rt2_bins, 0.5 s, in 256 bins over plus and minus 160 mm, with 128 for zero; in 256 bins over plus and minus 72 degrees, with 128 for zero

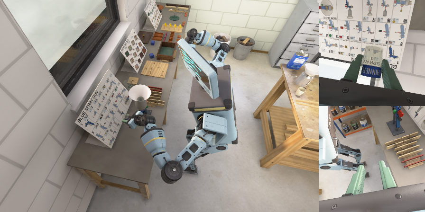R 262 -410 1165, 9 73 -67, 99 -11 1, 30. L 569 243 1120, 80 -26 -54, 32 95 1, 40. Base. Camera 228 811 2079, 12 -59 -79, -98 -21 1

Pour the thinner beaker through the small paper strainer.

0 128 128 128 128 128 128 186 138 169 42 128 128 126 176 128 128 128
